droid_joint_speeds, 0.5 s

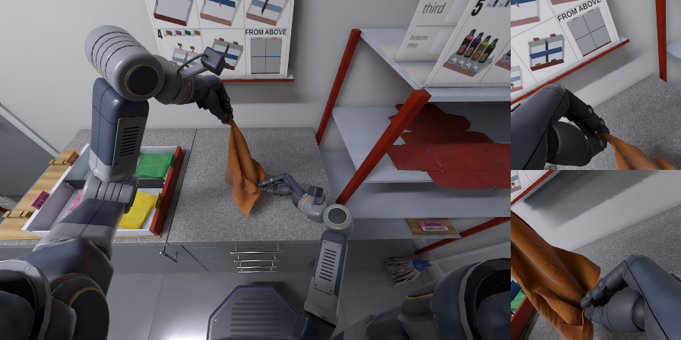R joints 71 -25 -54 114 48 -69 2, 430 -23 130, 13 92 -37, 99 -14 -1, 0, tips 15 42 125, 25 49 126, 7 53 126, -10 41 59, -22 41 53. L joints 22 68 -35 110 47 -106 47, 494 73 352, 9 -32 -94, -98 12 -14, 0, tips 15 -43 124, 23 -52 126, 6 -51 124, -10 -43 56, -22 -41 51. Torso joints 651. Base. Head 0 52. Camera 108 1 635, 61 0 -79, 0 -100 0

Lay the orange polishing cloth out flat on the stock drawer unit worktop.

[0.07, 0.21, 0.07, -0.04, 0.21, -0.19, 0.01, 0.84, 0.000, -0.015, 0.002, -0.002, 0.015, 0.001, -0.003, 0.010, 0.001, 0.000, 0.002, 0.010, -0.001, -0.002, 0.004, 0.00, 0.00, 0.00, 0.00, 0.00, 0.00, 0.00, 1.00, 0.000, 0.000, 0.000, 0.000, 0.000, 0.000, 0.000, 0.000, 0.000, 0.000, 0.000, 0.000, 0.000, 0.000, 0.000, 0.000, 0.000, 0.000, 0.000, 0.00, 0.00]
